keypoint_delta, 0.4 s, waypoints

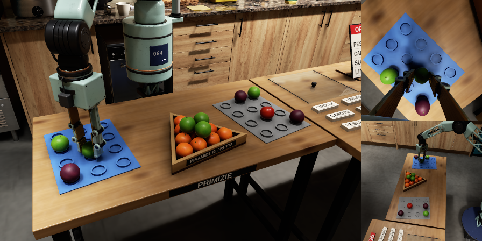R -275 547 712, 0 100 0, 91 0 -42, 51. Base. Camera 591, 1 53 85, 100 -2 0

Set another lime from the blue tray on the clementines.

R503484500503499499495499502 B500500500
